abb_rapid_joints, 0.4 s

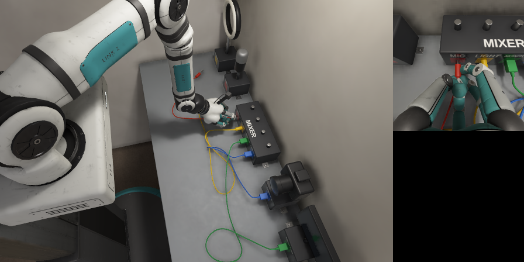R joints -40 80 98 41 -44 142, 553 267 47, 72 0 -70, -56 -59 -58, 16, tips 0 17 124, 18 -5 147, 3 10 146, 13 -17 91, -11 1 147. Torso joints 956. Base. Camera 291 -268 936, 11 49 -87, 97 -23 0
MoveAbsJ [-40.0,79.9,97.7,41.2,-43.8,141.8], vmax, fine, tool0;
g_MoveTo 16.3;
Set_thumb [0.0,16.8,123.8];
Set_index [17.7,-5.4,147.1];
Set_middle [2.9,9.7,146.0];
Set_ring [13.3,-16.9,90.7];
Set_little [-11.5,1.1,146.7];
Set_torso [955.5];
Set_base [0.0,0.0,0.0];

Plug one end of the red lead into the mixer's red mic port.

MoveAbsJ [-38.5,79.6,95.8,41.0,-43.5,140.5], vmax, fine, tool0;
g_MoveTo 20.1;
Set_thumb [0.0,18.9,120.8];
Set_index [17.6,-5.3,147.1];
Set_middle [4.6,-13.7,134.3];
Set_ring [12.8,-16.8,93.1];
Set_little [13.3,-6.5,132.9];
Set_base [-0.3,0.0,0.0];
